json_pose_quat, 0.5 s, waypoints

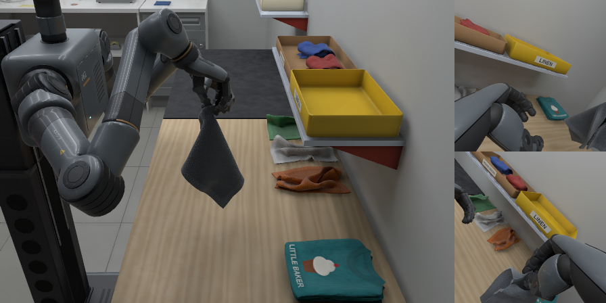R 452 -147 365, 1 0 -100, 96 29 1, 0, tips 15 43 122, 24 57 125, 6 58 125, -13 51 121. L 457 83 267, -7 -87 -49, -100 8 0, 35, tips 17 -22 124, 26 -73 125, 6 -73 125, -15 -74 121. Base. Camera 477 -1061 782, 1 86 -51, 100 -1 0
{"right": {"position": [0.452, -0.147, 0.365], "rotation": [0.005, 0.597, 0.803, 0.001], "gripper": 0.000, "thumb": [0.015, 0.043, 0.122], "index": [0.024, 0.057, 0.125], "middle": [0.006, 0.058, 0.125], "ring": [-0.013, 0.051, 0.121]}, "left": {"position": [0.457, 0.083, 0.267], "rotation": [0.371, 0.587, -0.634, 0.340], "gripper": 0.035, "thumb": [0.017, -0.022, 0.124], "index": [0.026, -0.073, 0.125], "middle": [0.006, -0.073, 0.125], "ring": [-0.015, -0.074, 0.121]}, "base": [0.000, 0.000, 0.000]}

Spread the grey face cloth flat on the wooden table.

{"right": {"position": [0.452, -0.148, 0.365], "rotation": [0.004, 0.656, 0.755, 0.002], "thumb": [0.022, 0.074, 0.104], "index": [0.023, 0.036, 0.115], "middle": [0.006, 0.045, 0.119], "ring": [-0.013, 0.052, 0.121]}, "left": {"position": [0.457, 0.017, 0.275], "rotation": [0.396, 0.579, -0.607, 0.375], "gripper": 0.033, "thumb": [0.017, -0.025, 0.123], "index": [0.026, -0.072, 0.124], "middle": [0.006, -0.072, 0.124], "ring": [-0.015, -0.072, 0.121]}}
